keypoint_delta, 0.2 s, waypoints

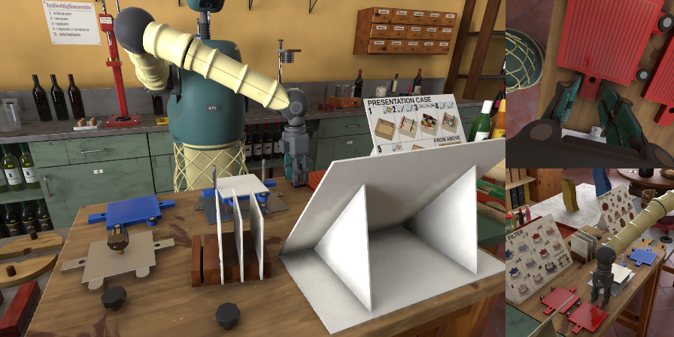R 141 353 835, 9 100 3, 34 0 -94, 42. Base. Camera 388, 0 36 93, 100 0 0

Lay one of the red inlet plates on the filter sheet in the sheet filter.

R500511501 B500500500
